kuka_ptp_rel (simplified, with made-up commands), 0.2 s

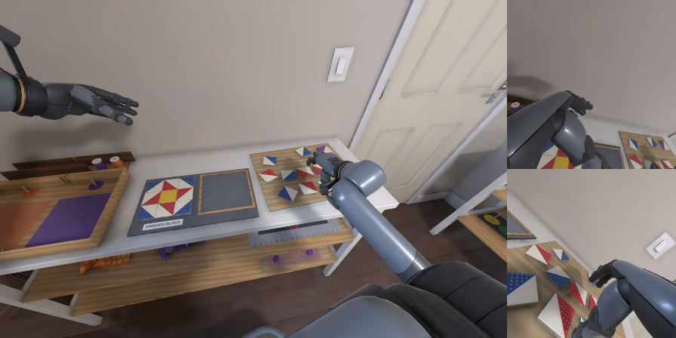R joints -25 38 12 136 15 -57 26, 469 -426 73, 33 -15 -93, 92 -14 36, 83, tips 17 -3 123, 28 96 125, 6 97 124, -13 40 66. L joints 51 45 -9 90 -102 78 -122, 608 78 338, -7 -81 -58, -99 -3 17, 96, tips 17 13 122, 29 -106 124, 6 -107 125, -18 -107 121. Torso joints 591. Camera 127 -33 531, 68 -29 -68, -39 -92 0

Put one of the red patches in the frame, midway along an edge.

R: PTP_REL {A1 0.62, A2 0.58, A3 -0.15, A4 -0.02, A5 2.09, A6 -3.75, A7 1.25}
R: GRIP(83.2)
L: PTP_REL {A1 0.02, A2 -0.02, A3 -0.03, A4 -0.06, A5 -0.01, A6 -0.01, A7 -0.02}
